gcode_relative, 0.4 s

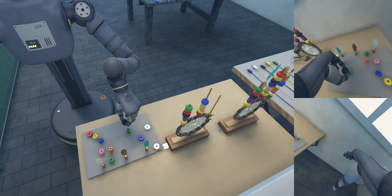R 540 -220 1035, 0 0 -100, 100 0 0, 96, tips 15 -12 123, 21 106 124, 4 106 125, -13 107 122, -28 104 102. L 580 238 817, 8 -19 -98, -93 -37 0, 12, tips 15 -26 125, 16 -63 126, 6 -44 70, -10 -40 61, -21 -40 56. Base. Camera 907 179 1362, -57 27 -77, 41 91 2

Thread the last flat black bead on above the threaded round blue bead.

T2 G91 G1 X22.1 Y57.4 Z66.5 A-0.1 B-0.1 C9.5 S0.0
T2 M100 (middle) 0.0 -0.1 -1.7
T2 M100 (little) -0.4 -1.1 -0.6
